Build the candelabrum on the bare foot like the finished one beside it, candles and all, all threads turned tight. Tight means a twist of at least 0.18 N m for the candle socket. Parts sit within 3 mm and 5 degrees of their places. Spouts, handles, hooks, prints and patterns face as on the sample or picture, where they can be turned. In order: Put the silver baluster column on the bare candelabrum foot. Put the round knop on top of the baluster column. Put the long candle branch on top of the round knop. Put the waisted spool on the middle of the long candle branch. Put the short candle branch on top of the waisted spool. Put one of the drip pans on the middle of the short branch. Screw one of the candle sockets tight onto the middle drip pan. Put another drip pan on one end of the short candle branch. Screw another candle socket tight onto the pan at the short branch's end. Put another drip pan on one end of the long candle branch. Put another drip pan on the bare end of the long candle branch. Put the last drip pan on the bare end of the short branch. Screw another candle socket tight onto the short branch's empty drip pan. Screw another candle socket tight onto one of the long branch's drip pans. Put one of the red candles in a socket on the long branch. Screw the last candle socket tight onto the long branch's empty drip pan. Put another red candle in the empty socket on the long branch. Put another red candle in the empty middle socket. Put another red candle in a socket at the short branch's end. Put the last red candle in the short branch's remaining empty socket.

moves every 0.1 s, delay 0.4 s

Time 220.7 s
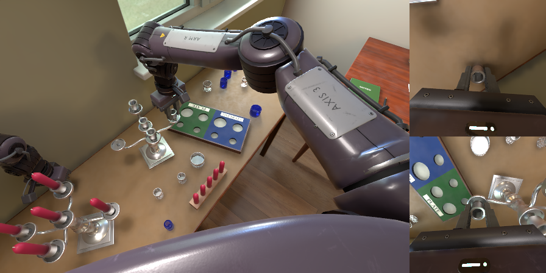C556 R469637366500600500418500443025e524547321 L369676313500600500400500492026e373558255

R502499499500511500500
hold
hold
R502499499500500500510
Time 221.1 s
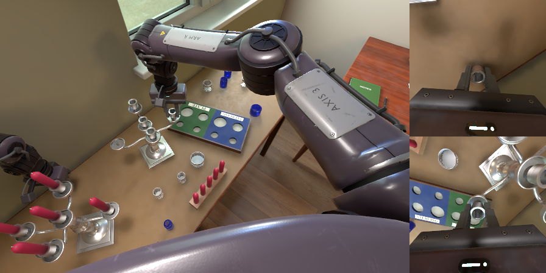C556 R469636366500600500401500516025e524548321 L369675313500600500400500492026e372558255

R502499499500500500509
hold
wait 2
R502500498
R502500498500496500500
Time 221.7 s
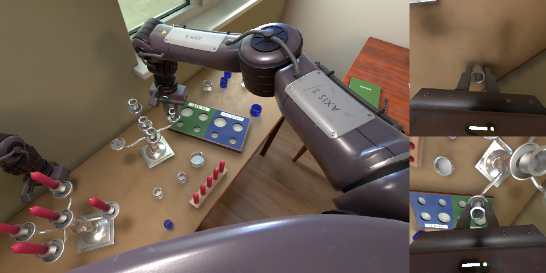C556 R469636366500600500402500520025e525549321 L369675313500600500400500492026e373558255

R502499498500476500500
R502499498500456501500
R502499498500448501500
R503499498500446500500e493488497
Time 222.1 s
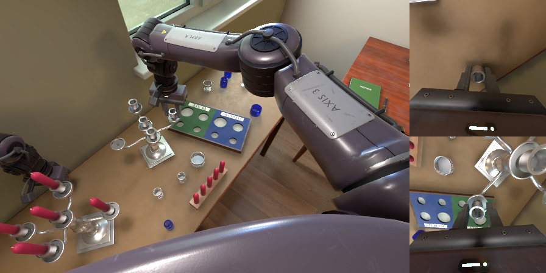C556 R469636366500600500402501519034e525549321 L369675313500600500400500492026e373558254

R502499498500445500500
R502499498500446500500
R502500498500446500500
R502499499501446500500
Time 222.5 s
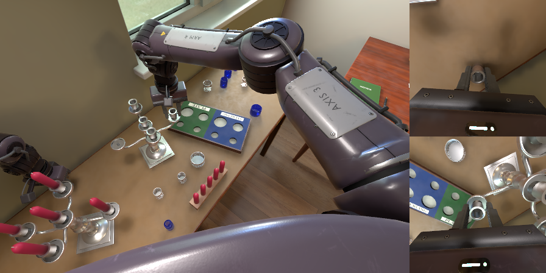C556 R469636366500600500410500456034e525544321 L369675313500600500400500492026e373558255

R502499499500446500500e495497498
R502499498500446500500e495501498
R502499498500446500500e496504499
R502499499500446501500e497504499
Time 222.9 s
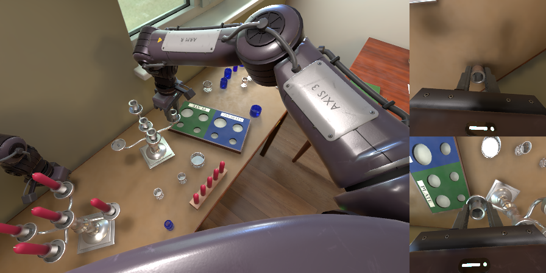C556 R469637366500600500472500404034e524540320 L369676313500600500400500492026e373558255

R502500499500446501500e497503499
R502499498500446500500e495501498
R501498498500446500500e494503498
R501499498500445500500e495505499
